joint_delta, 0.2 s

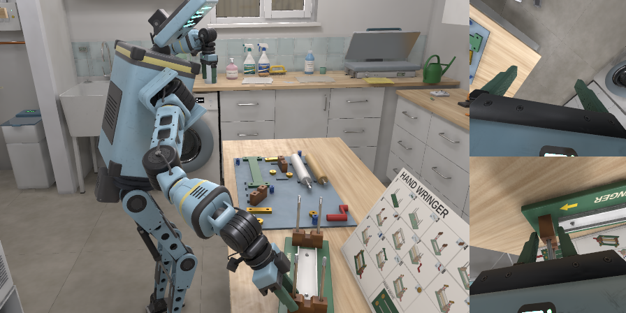R joints 143 127 -113 52 -87 54 139, 76 -899 57, 46 -34 -82, 60 80 0, 36. L joints 122 63 -79 117 -73 108 -122, 388 304 335, 0 1 -100, 0 100 1, 110. Torso joints 471. Base. Camera -334 -1443 689, 41 83 -38, 89 -45 -1

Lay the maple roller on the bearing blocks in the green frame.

R433527554570502517538500 B500500500
